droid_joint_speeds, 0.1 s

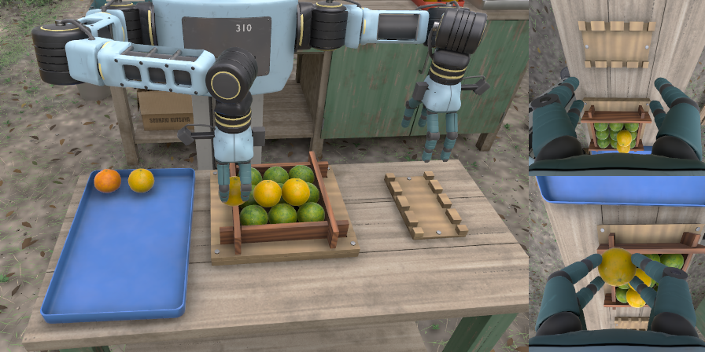R joints 103 15 -92 86 -79 93 71, 465 -1 168, 1 0 -100, -100 -1 -1, 37, tips 19 -26 130, 19 26 131, -19 26 131, -19 -26 131. L joints 98 86 -78 115 -81 108 31, 379 389 200, 0 0 -100, 100 1 0, 100, tips 19 58 131, 19 -58 131, -19 -58 131, -19 58 131. Torso joints 643. Base. Camera 1055 -17 692, -76 9 -65, 10 99 3

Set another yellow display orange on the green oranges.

[0.09, -0.49, 0.11, 0.03, 0.11, 0.01, 0.54, 0.81, 0.000, 0.000, 0.000, 0.000, 0.000, 0.000, 0.000, 0.000, 0.000, 0.000, 0.000, 0.000, 0.00, 0.00, 0.00, 0.00, 0.00, 0.00, 0.01, 0.11, 0.000, 0.000, 0.000, 0.000, 0.000, 0.000, 0.000, 0.000, 0.000, 0.000, 0.000, 0.000, 0.000, 0.000, 0.000, 0.00]
